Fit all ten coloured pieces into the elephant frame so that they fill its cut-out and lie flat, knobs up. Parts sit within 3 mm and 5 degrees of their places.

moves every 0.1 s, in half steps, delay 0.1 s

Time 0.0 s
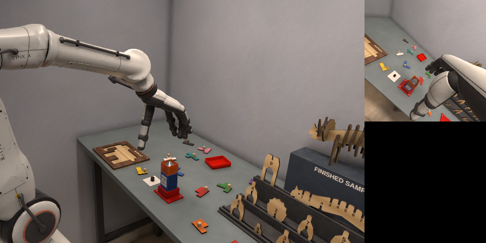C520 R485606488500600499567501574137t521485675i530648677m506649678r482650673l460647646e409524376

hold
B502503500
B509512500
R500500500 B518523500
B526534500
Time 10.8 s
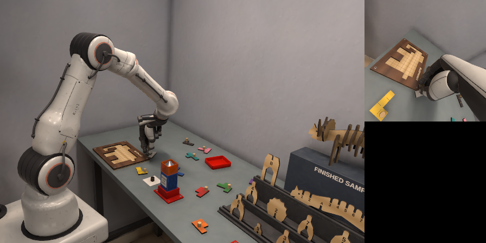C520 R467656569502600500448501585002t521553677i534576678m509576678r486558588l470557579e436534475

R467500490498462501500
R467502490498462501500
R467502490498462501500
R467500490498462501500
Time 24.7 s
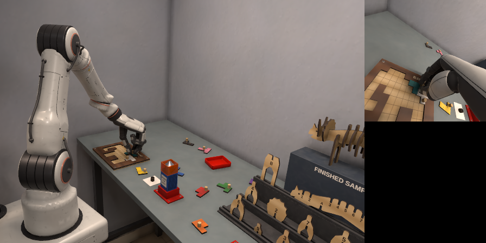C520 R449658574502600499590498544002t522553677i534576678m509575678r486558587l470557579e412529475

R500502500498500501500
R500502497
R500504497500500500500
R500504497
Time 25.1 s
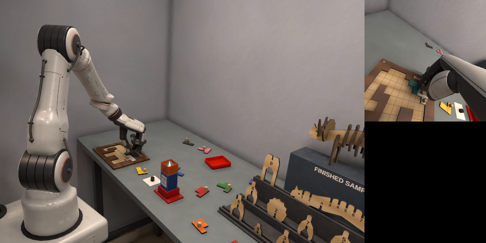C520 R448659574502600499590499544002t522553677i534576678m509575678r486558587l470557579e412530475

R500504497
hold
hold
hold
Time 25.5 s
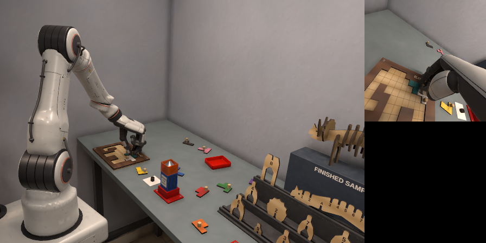C520 R448660574502600499590499544002t522553677i534576678m509575678r486558587l470557579e412530476

R502500496
R505502496500500497500
hold
R500500497t500503499i500498499
Rt500501500i500499500m500499500
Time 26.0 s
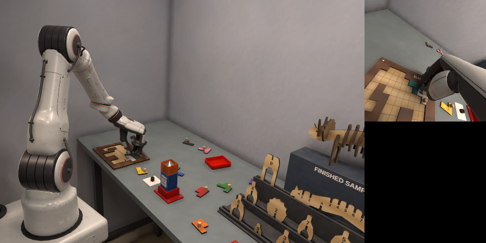C520 R449661574503600499590498544002t522553677i534576678m509575678r486558587l470557579e412530476

Rt500499500i500501500m500501500
Rt500499500i500502500m500502500
Rt500498500i500502500m500503500
R502490499t500497500i500503500m500503500
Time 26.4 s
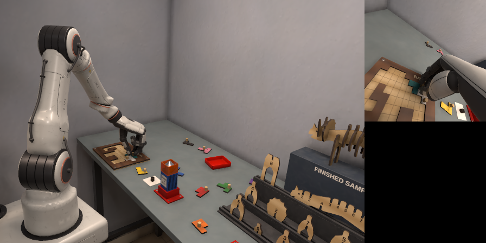C520 R449661574503600499590498544004t522551677i534577678m509576678r486558587l470557579e412530476

R500480497t500495500i499507500m500507500r500500501l500500501
R500472497t500491500i500511500m500512500r500500503l500500502
R503474500t500494500
R522478516501492502500t500498500r500500503l500500502
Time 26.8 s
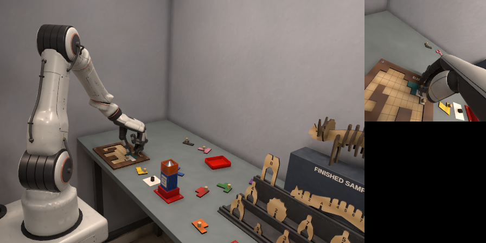C520 R449657574503600499590498544017t521546677i533585678m509584678r486558589l470557580e412529474

R547486532500486503500r500500503l500500502
R569490548500480503500l500500502
R579492558500476500500m500500499r500499502
R584494562502474499500l501499501
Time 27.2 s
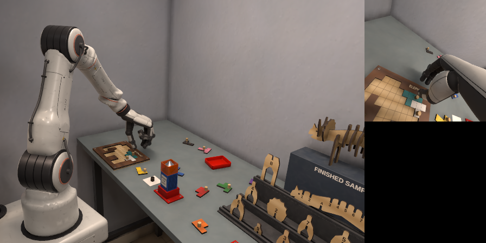C520 R458654581501600498585500553025t521544677i534590678m509590679r486558592l469557583e416530477

R585496563503474500500l501499501
R585496563503474500500
R585496563503474500500
R584496562504474499500l500500501
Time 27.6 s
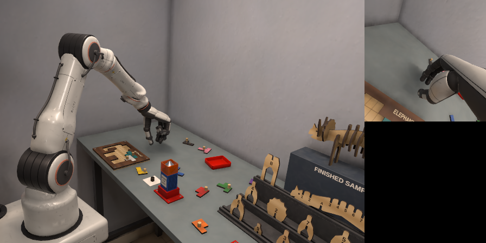C520 R475654595501600497573501568025t521544677i534590679m509589678r486557594l470556584e425536486

R583498560504474499500
R581498557504476499500
R579500558504476499500
R583500560504476499500
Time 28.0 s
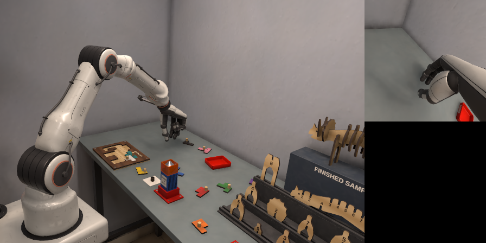C520 R491654607500600497560502580025t521544677i534590679m509589678r486557594l470556585e436546495

R580504560503476500500
R569510551503478500500
R552516539506484501500
R528522521506492501500
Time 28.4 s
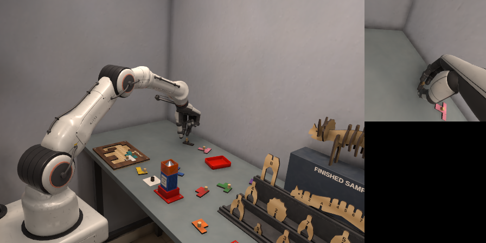C520 R509656621500600497543503590025t521544677i534590679m509589678r486557594l470556585e448564505

R509524506
R500516500
R499504498
R499498498502500499500
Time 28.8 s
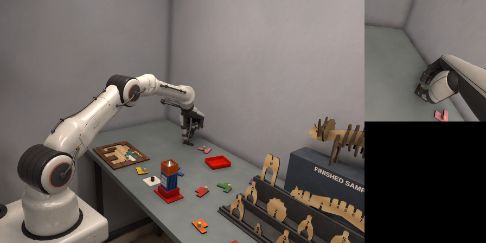C520 R513660624499600499540501592025t521544677i534590679m509589678r486557594l470556585e451570507

hold
R499498498
R500504497
R499510496
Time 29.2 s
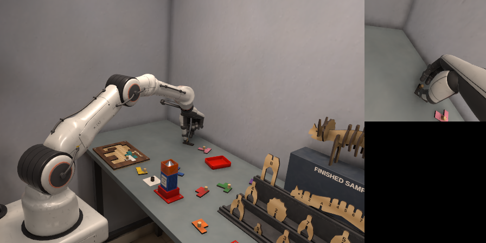C520 R513661624500600499540501592025t521544677i534590679m509589678r486557594l470556585e451570507

R499508496502500499500
hold
hold
Rt500504499i500496499m500498500
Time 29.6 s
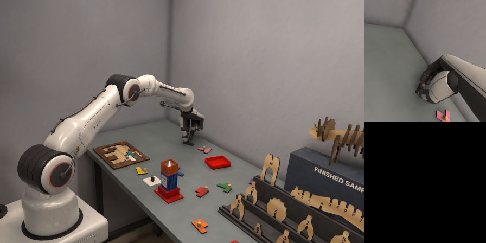C520 R513662624500600500540500592025t521544677i534590679m509589678r486557594l470556585e451570507

Rt500507499i500493499m500496500
Rt500506500
Ri500496500m500496500
Rt500503500i500496500m500496500
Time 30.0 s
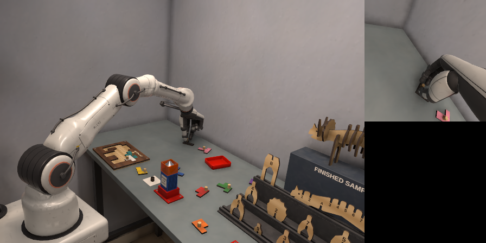C520 R513662624500600500540500592014t521549676i534584678m509586678r486557594l470556585e451570507

Rt500505500i500496500m500496500
Rt500505500i500496500m500495500
Rt500504500i500496500m500495500
Rt500505500i499495500m500495500
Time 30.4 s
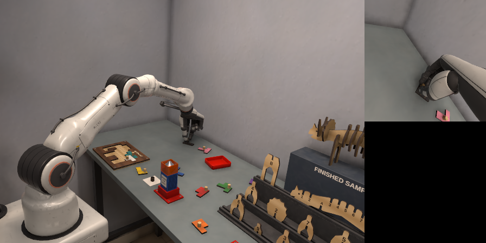C520 R513662624500600500540500592005t522554677i534579678m509581678r486557594l470556585e451570507

Rt500502499i499500500m500500499
R500496497t500503498i499500499m500500499r500501498l501500498
R500488497r500501496l501500496
R500478497t500504499i500497499m500497500
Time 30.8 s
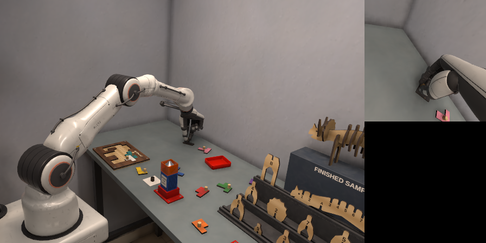C520 R513662624500600500540500592002t521555677i534578678m509579678r486557594l470556585e451570507

R499472498r499501497l500501497
R499472498
R499482498
Rr500500499l500500499
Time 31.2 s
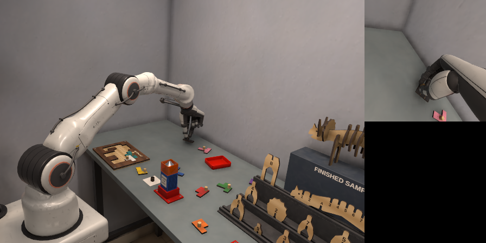C520 R513657624500600500540500592001t521555677i534578678m509578678r486558589l470557580e450568506

hold
hold
R486496485500494500500
R468496471500488500500
